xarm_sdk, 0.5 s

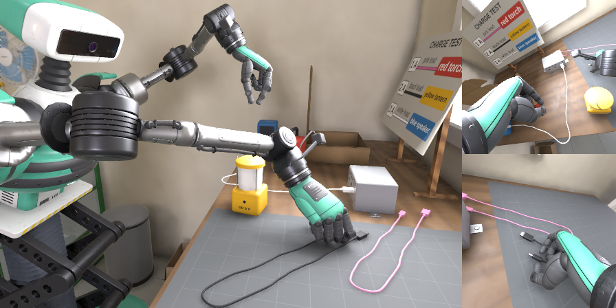R 755 -47 -4, 17 19 -97, 71 -71 -2, 11, tips 17 28 106, 17 65 108, 6 43 75, -10 40 66, -21 39 60. L 566 181 249, -5 -9 -100, -98 -21 6, 0, tips 15 -37 125, 16 -57 126, 6 -44 74, -10 -40 66, -21 -39 59. Base. Camera 670 -645 351, -19 94 -29, 98 20 -1
right.set_servo_cartesian([755.2, -47.2, -4.2, -179.1, -15.1, 44.9])
right.set_gripper_position(100)
right.move_thumb(17.2, 28.1, 106.5)
right.move_index(17.4, 65.4, 107.6)
right.move_middle(6.4, 43.5, 74.6)
right.move_ring(-9.5, 40.0, 66.0)
right.move_little(-21.1, 39.4, 60.0)
left.set_servo_cartesian([565.7, 180.7, 248.8, 176.3, -4.3, -77.6])
left.set_gripper_position(0)
left.move_thumb(15.2, -37.1, 124.7)
left.move_index(16.4, -56.7, 125.9)
left.move_middle(6.2, -43.6, 74.3)
left.move_ring(-9.8, -40.5, 65.8)
left.move_little(-21.3, -39.0, 59.4)
base.move(0.0, 0.0, 0.0)

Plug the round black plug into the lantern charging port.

right.set_servo_cartesian([753.9, -47.5, -6.9, -179.0, -15.0, 44.9])
right.set_gripper_position(36)
right.move_thumb(17.3, 33.3, 106.3)
right.move_index(17.4, 60.5, 107.6)
right.move_middle(6.0, 43.7, 74.3)
right.move_ring(-9.8, 40.0, 66.3)
right.move_little(-20.9, 39.4, 60.1)
left.set_servo_cartesian([565.9, 180.6, 248.8, 176.2, -4.3, -77.6])
left.move_thumb(15.3, -37.1, 124.7)
left.move_index(16.5, -56.4, 125.9)
left.move_middle(6.2, -43.5, 74.0)
left.move_ring(-10.0, -40.5, 66.2)
left.move_little(-21.2, -39.5, 58.9)
base.move(-0.1, 0.0, 0.0)
